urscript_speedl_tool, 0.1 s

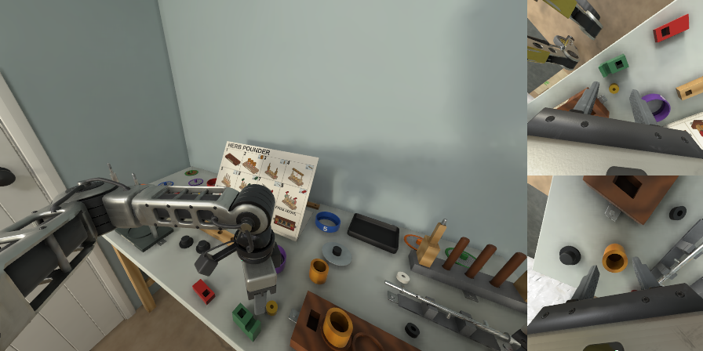R 407 406 84, 0 100 0, -26 0 97, 60. L -16 375 223, 0 100 0, -25 0 97, 55. Base. Camera 476, 0 44 90, 100 0 0

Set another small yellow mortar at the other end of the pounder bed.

speedl(in_tool([0.002, -0.003, 0.088, 0.00, 0.00, 0.00]), a=5) # right
rq_move(117) # right
speedl(in_tool([0.000, 0.000, 0.000, 0.00, 0.00, 0.00]), a=5) # left
rq_move(127) # left
set_base([0.000, 0.000, 0.00])
